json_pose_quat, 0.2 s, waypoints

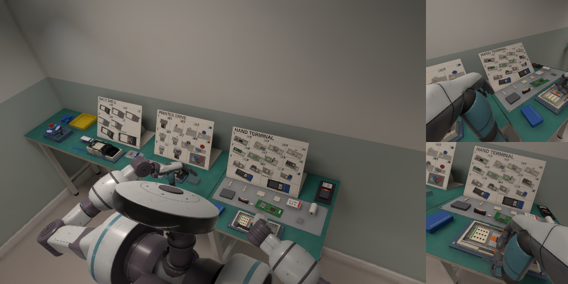R 526 -7 20, -1 33 -94, 100 -5 -2, 0, tips 24 43 133, 27 74 135, 9 54 93. L 556 364 176, 3 -40 -92, -96 25 -14, 85, tips 21 14 152, 21 -129 153, 9 -54 93. Base. Camera -170 -356 1259, 63 44 -64, 47 -87 -13
{"right": {"position": [0.526, -0.007, 0.020], "rotation": [0.123, -0.715, -0.680, -0.112], "gripper": 0.000, "thumb": [0.024, 0.043, 0.133], "index": [0.027, 0.074, 0.135], "middle": [0.009, 0.054, 0.093]}, "left": {"position": [0.556, 0.364, 0.176], "rotation": [0.110, 0.590, -0.781, 0.171], "gripper": 0.085, "thumb": [0.021, 0.014, 0.152], "index": [0.021, -0.129, 0.153], "middle": [0.009, -0.054, 0.093]}, "base": [0.000, 0.000, 0.000]}

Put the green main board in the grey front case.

{"right": {"position": [0.535, -0.006, 0.037], "rotation": [0.125, -0.682, -0.713, -0.106], "gripper": 0.013, "thumb": [0.024, 0.033, 0.133], "index": [0.026, 0.083, 0.135]}, "left": {"gripper": 0.064, "thumb": [0.021, -0.001, 0.153], "index": [0.022, -0.113, 0.154]}}
